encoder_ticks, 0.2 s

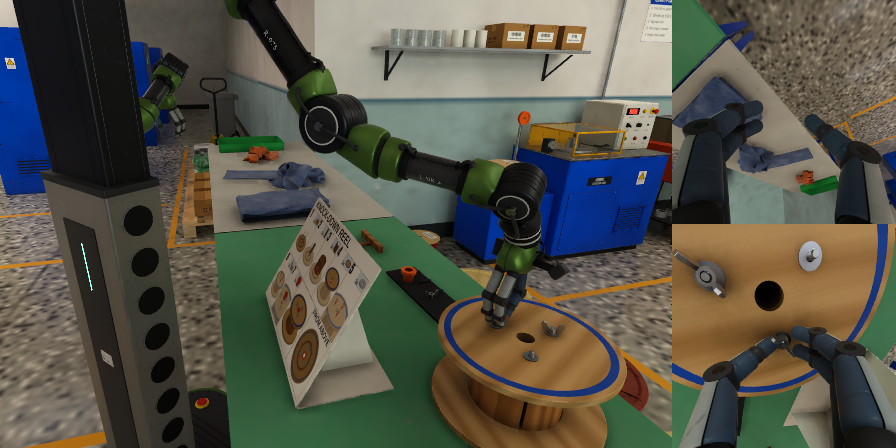R joints 85 31 51 26 -73 107, 152 -783 964, -22 7 -97, -93 29 23, 16, tips 0 -17 146, 12 16 146, -12 16 147. L joints 21 -11 134 -43 -97 -111, 365 421 1157, 21 15 -97, -20 97 11, 46, tips 0 32 146, 12 -31 146, -12 -31 146. Torso joints 843. Base. Camera -558 -887 1385, 78 51 -36, 55 -83 1
3010,2400,2631,2343,1218,3266,16,0,-17,146,12,16,146,-12,16,147,2292,1918,3577,1558,949,782,46,0,32,146,12,-31,146,-12,-31,146,843,0,0,2048

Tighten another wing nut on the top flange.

3008,2386,2652,2314,1270,3395,1,0,-14,145,12,17,146,-12,13,146,2293,1918,3577,1558,949,782,46,0,32,146,12,-31,146,-12,-31,146,843,0,0,2048
